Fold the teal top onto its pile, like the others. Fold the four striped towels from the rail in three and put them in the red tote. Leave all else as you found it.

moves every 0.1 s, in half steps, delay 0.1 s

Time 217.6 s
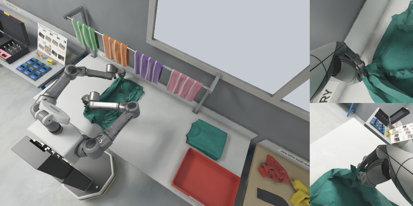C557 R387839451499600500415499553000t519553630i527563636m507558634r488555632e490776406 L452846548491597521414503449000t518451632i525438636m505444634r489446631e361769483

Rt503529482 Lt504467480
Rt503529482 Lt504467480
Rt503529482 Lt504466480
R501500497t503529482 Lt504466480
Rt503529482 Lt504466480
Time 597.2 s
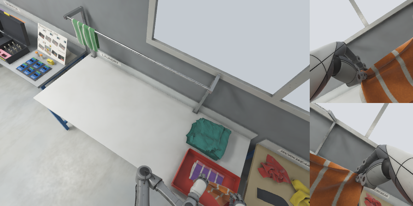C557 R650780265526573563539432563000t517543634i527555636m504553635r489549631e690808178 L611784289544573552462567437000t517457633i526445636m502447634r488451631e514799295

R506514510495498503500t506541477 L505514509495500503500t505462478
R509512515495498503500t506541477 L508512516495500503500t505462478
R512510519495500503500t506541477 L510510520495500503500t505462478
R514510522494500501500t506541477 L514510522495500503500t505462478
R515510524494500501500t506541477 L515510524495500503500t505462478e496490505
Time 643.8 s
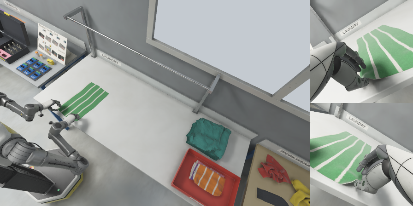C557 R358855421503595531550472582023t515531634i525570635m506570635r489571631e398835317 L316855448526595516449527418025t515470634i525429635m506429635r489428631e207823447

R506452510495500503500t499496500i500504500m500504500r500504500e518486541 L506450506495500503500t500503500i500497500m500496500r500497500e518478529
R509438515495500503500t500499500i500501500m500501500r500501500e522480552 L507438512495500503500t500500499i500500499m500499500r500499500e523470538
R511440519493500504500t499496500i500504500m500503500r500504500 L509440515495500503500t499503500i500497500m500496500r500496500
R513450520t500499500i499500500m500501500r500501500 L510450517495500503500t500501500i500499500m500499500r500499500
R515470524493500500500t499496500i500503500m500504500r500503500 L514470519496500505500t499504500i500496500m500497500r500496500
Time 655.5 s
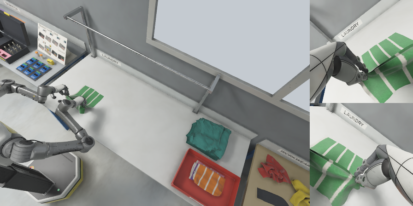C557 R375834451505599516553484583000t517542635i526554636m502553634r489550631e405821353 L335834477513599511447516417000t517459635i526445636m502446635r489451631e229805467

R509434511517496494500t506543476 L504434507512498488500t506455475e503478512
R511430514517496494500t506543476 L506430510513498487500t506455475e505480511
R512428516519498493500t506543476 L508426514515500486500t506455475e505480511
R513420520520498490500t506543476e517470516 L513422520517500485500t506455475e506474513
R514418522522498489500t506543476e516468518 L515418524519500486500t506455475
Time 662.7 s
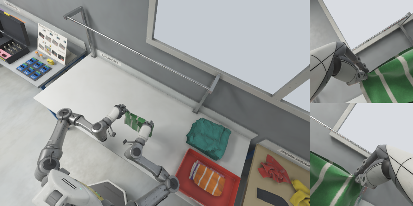C557 R522760370530564571533423555000t517542634i526554636m502553634r489550631e556796281 L482760394548564560467577445000t517458635i526445636m502446635r489451631e372781389

Rt506543476 Lt506456475 B500422501
Rt506543476 Lt506456475 B499424501
Rt506543476 Lt506456475 B499424501
Rt506543476 Lt506456475 B499425501
Rt506543476 Lt506456475 B499425501
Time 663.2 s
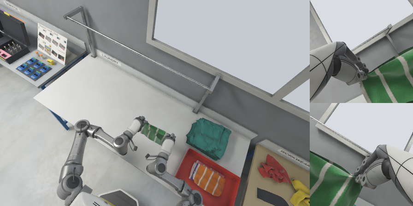C557 R556760349530563571532423555000t517542634i526554636m502553634r489550631e590796260 L516760373548564560467577445000t517458635i526445636m502446635r489451631e407781367

Rt506543476 Lt506456475 B499427500
Rt506543476 Lt506456475 B500429501
Rt506543476 L497498499t506456475 B500430501
Rt506543476 Lt506456475 B499433501
Rt506543476 Lt506456475 B499435501
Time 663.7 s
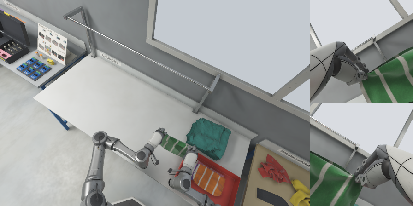C557 R589760330529563571532423555000t517542634i526554636m502553634r489550631e624796240 L548760353547564560467577445000t517458635i526445636m502446635r489451631e440781347

Rt506543476 Lt506456475 B500437501
Rt506543476 Lt506456475 B500439500
Rt506543476 Lt506456475 B499441500
Rt506543476 Lt506456475 B499444501
Rt506543476 Lt506456475 B500447501
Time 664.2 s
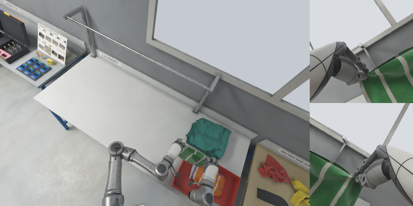C557 R617760313529563572532423555000t517542634i526554636m502553634r489550631e652796223 L576760337547564561467577445000t517458635i526445636m502446635r489451631e468781330

Rt506543476 Lt506456475 B500450501
Rt506543476 Lt506456475 B500453501
Rt506543476 Lt506456475 B500456500
Rt506543476 Lt506456475 B499460500
Rt506543476 Lt506456475 B499463500
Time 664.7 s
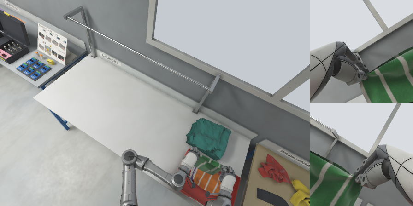C557 R638760300529563572532423555000t517542634i526554636m502553634r489550631e674796211 L598760324547564561467577444000t517458635i526445636m502446635r489451631e490781316

Rt506543476 Lt506456475 B500467501
Rt506543476 Lt506456475 B500471501
Rt506543476 Lt506456475 B500474500
Rt506543476 Lt506456475 B500477500
Rt506543476 Lt506456475 B500481500
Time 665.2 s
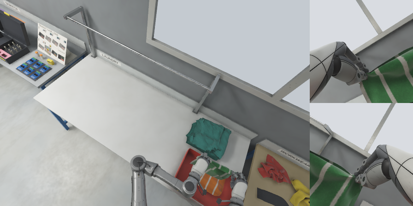C557 R652760292529563572532423555000t517542634i526554636m502553634r489550631e689796202 L611760316547564561468577444000t517458635i526445636m502446635r489451631e505781307

Rt506543476 Lt506456475 B500486500
Rt506543476 Lt506456475 B500489500
Rt506543476 Lt506456475 B500493500
Rt506543476 Lt506456475
Rt506543476 Lt506456475
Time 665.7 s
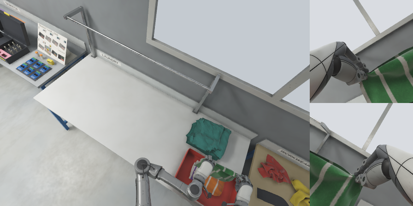C557 R657760289529563572532423555000t517542635i526554636m502553634r489550631e695796198 L617760312547564561468577444000t517458635i526445636m502446635r489451631e511781304

Rt506543476 Lt506456475
Rt506543476 Lt506456475
Rt506543476 Lt506456475
Rt506543476 Lt506456475
Rt506543476 Lt506456475
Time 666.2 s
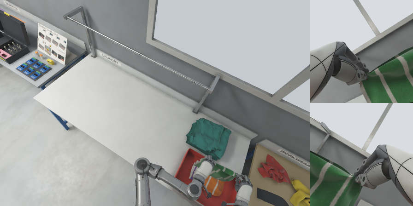C557 R657760289529563572532423555000t517542634i526554636m502553634r489550631e695796198 L616760313547564561468577444000t517458635i526445636m502446635r489451631e511781304

Rt506543476 Lt506456475
Rt506543476 Lt506456475
Rt506543476 Lt506456475
Rt506543476 Lt506456475
Rt506543476 Lt506456475
R499504491t506543476 L499504491t506456475
R500512479497500502500t506543476 L501512481498500501500t506456475
R499520470495502503500t506543476 L500520472495500503500t506456475
R501524465495502503500t506543476 L501524465495500503500t506456475
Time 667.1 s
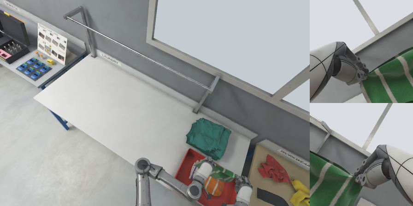C557 R657761287528565571533424556000t517542634i526554636m502553634r489550631e696797197 L616762310547565560467576444000t517458635i526445636m502446635r489451631e512782303

R499526462495500503500t506543476 L501526462495502503500t506456475
R499528459495500503500t506543476 L500526461495502503500t506456475
R499528459495502503500t506543476 L500528461496500505500t506456475e519516496
R501530458493502504500t506543476 L502532460494500506500t506456475e521516497
R500530461493502504500t506543476 L501530462493502504500t506456475e519518494
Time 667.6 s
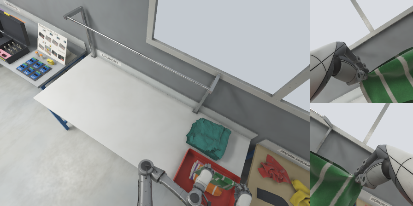C557 R657769277527569567535428559000t517542634i526554636m502553634r489550631e696802191 L617770301545569556464572440000t517458635i526445636m502446635r489451631e517787302

R500532463492502502500t506543476e477552481 L502530464493502504500t506456475e518522492
R495528468492500502500t506543476e411618498 L500528468493500504500t506456475e517520493
R497528474493500504500t506543476e341660515 L500530472493500504500t506456475e514518492
R500528479493504504500t506543476e342632517 L498526480493500504500t506456475
R501526486492504502500t506543476e389576508 L498524485493502504500t506456475
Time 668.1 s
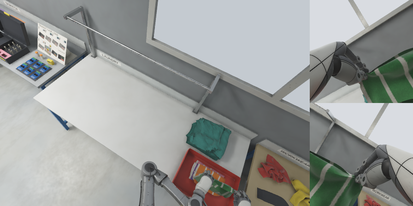C557 R657778268524574563538434564000t517542634i526554636m502553634r489550631e679824188 L617778292543574552462567436000t517458635i526445636m502446635r489451631e522792300

R504522495492502502500t506543476e446532503 L502520496491502505500t506456475
R507520505493502504500t506543476 L507518505491500505500t506456475
R511518515493502504500t506543476 L512518516491500505500t506456475
R513514523493502504500t506543476 L515516522491500505500t506456475
R514512524493500504500t506543476 L514514524493500504500t506456475
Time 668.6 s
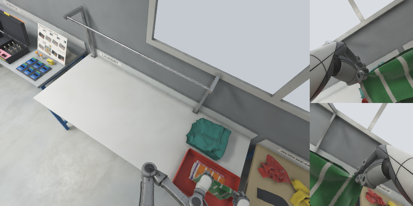C557 R659784269522579557542440568000t517542634i526554636m502553634r489550631e664835189 L619784294540580545458560432000t517458635i526445636m502446635r489451631e522795299

R514512524493500504500t506543476 L514512524495500503500t506456475
R516512523493500504500t506543476 L514512524495500503500t506456475
R517512525495500503500t506543476 L515512526495500503500t506456475
R518512527495500503500t506543476 L516512528495500503500t506456475e495492503
R519512528495500503500t506543476 L516512528495500503500t506456475
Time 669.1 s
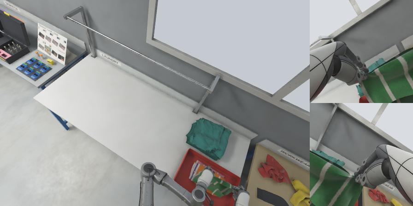C557 R663788276519584551544446572000t517542634i526554636m502553634r489550631e665833191 L623788301537583541456554428000t517458635i526445636m502446635r489451631e521795299

R517514529495500503500t506543476 L516512528495500503500t506456475
R516514528495500503500t506543476 L518514527495500503500t506456475
R518514527495500503500t506542476 L519516528495500503500t506456475
R519518528495502503500t506542476 L519516528495500503500t506456475
R520520530496502505500t506542476 L518518531493502504500t506456475
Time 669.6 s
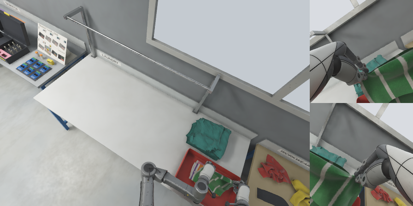C557 R668793284517587546545452575000t517542634i526554636m502553634r489550631e666832193 L628793309534587536455549425000t517458635i526445636m502446635r489451631e521794300

R521520532496500505500t506542476e509492504 L519520533495502503500t506456475e502494503
R521520532495500503500t506542476 L519522533495500503500t506456475
R520522530495500503500t506542476 L518522531495500503500t506456475
R519524529495500503500t506542476 L519522529495500503500t506456475
R516524528495500503500t506542476 L516524528495500503500t506456475
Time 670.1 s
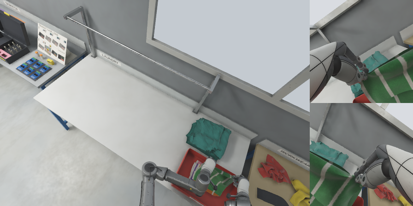C557 R673799293513590541547458577000t517542634i526554636m502553634r489550631e667830195 L633799318531590531453543423000t517458635i526445636m502446635r489451631e523793300

R514524524495500503500t506542476 L514526524493500504500t506456475
R512526521495500503500t506542476 L512526521493500504500t506456475
R512528516493500504500t506542476 L512528516495500503500t506456475
R510532513493500504500t506542476 L510530513495500503500t506456475
R506534510493500504500t506542476 L506534510493500504500t506456475e505504497
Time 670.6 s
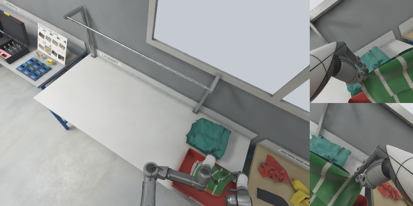C557 R677807299510593536549464580000t517542634i526554636m502553634r489550631e667829197 L637807324527593525451536420000t517458635i526445636m502446635r489451631e525794299

R505536509493500504500t506542476 L505536509491500505500t506456475e503502498
R506532506495500503500t506542476 L504532507493500504500t506456475
R505526504496500505500t506542476 L503526505495500503500t506456475
R501514502t506542476 L501516502t506456475
R500504500t506542476 Lt506456475
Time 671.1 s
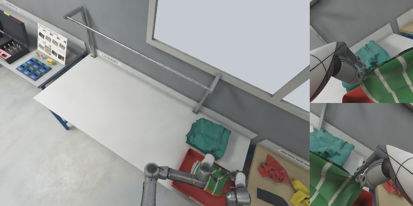C557 R678816302506595531550471582000t517542634i526554636m502552634r489550631e666829196 L639816326524595519450529418000t517458635i526445636m502446635r489451631e527796298

Rt506542476 Lt506456475
Rt506542476 Lt506456475
Rt506542476 Lt506456475
Rt506542476 Lt506456475
Rt506542476 Lt506456475
Rt506542476 Lt506456475
Rt506542476 L499498498t506456475
R499502498498500501500t506542476 L499502498t506456475
R500510496t506542476 L499508498498500501500t506456475
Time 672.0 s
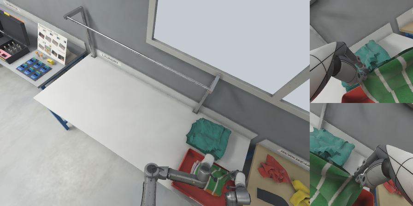C557 R678816302506595530550471581000t517542634i526554636m502552634r489550631e666829196 L639816326524595519450529418000t517458635i526445636m502446635r489451631e527796298

R500516496497500502500t506542476 L499514498497500502500t506456475
R498518497494500501500t506542476 L499518498495500503500t506456475
R498518497494500501500t506542476 L498520497t506456475
R498520497497500502500t506542476 L496520498497500502500t506456475
R496522493497500502500t506542476 L494520494497500502500t506456475
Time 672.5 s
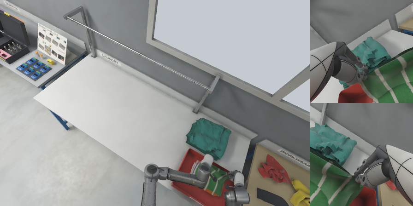C557 R678821301504596526550475583000t517542634i526554636m502552634r489550631e665830195 L638821326522596516450526417000t517458635i526445636m502446635r489451631e527798297

R494522490495500503500t506542476 L494522490495500503500t506456475
R491522484495500503500t506542476i492474486 L491524484495500503500t506456475
R488526479497500502500t506542476 L488526479497500502500t506456475e492508498
R485526474497500502500t506542476 L485526474497500502500t506456475e489510497
R483526471497500502500t506542476 L481524472495500503500t506456475
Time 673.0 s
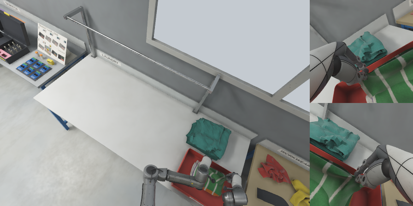C557 R676829298502597523551479584000t517542634i526554636m502552634r489550631e664833192 L636828322520597512449521417000t517458635i526445636m502446635r489451631e525800296

R483524471495500503500t506542476 L481524472t506456475
R484524472t506542476 L483524471497500502500t506456475
R484524472497500502500t506542476 L484522472497500502500t506456475
R484522472497500502500t506542476e497510479 L484522472497500502500t506456475
R484522472497500502500t506542476 L482522473497500502500t506456475
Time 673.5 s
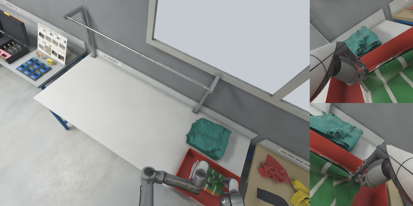C557 R672835290500598520551483584000t517542634i526554636m502552634r489550631e661838186 L632835315518598509449517416000t517458635i526445636m502446635r489451631e522805294

R484522472497500502500t506542476 L483522471497500502500t506456475
R483520471497500502500t506542476 L483522471498500504500t506456475
R483518471497500502500t506542476 L483518471498502504500t506456475
R484518472497500502500t506542476 L482518473497502502500t506456475
R483516475497500502500t506542476 L484516477497500502500t506456475
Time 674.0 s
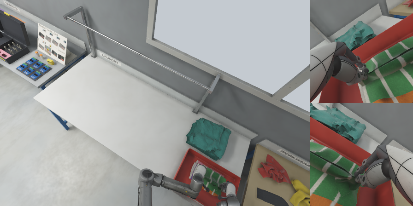C557 R667841283499598517552486584000t517542634i526554636m502552634r489550631e658842179 L627841308516598506448514416000t517458635i526445636m502446635r489451631e518809292

R487514477t506542476 L488514479t506456475
R490510483498500501500t506542476 L490510483498500501500t506456475e495504499
R494506490t506542476 L493506488t506456475e496500500
Rt506542476 Lt506456475
Rt506542476 Lt506456475
